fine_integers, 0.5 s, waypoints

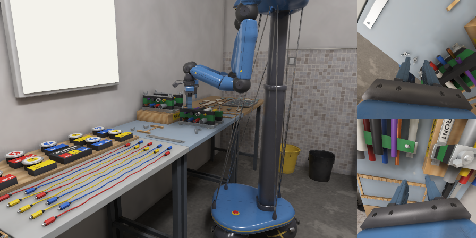R 429 -263 158, 0 0 -100, 100 2 0, 45. L 388 135 161, 0 0 -100, 26 -97 0, 34. Base. Camera 149 1674 456, 19 -95 -23, -98 -19 -1
42901,-26337,15826,-21971,-22429,-67,4475,38844,13464,16119,31134,4128,20,3363,0,0,0

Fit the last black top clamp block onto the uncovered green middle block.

52132,-42666,15118,-25760,-18025,-32,4456,38884,13445,16103,31139,4128,11,3363,-1,-1,-2
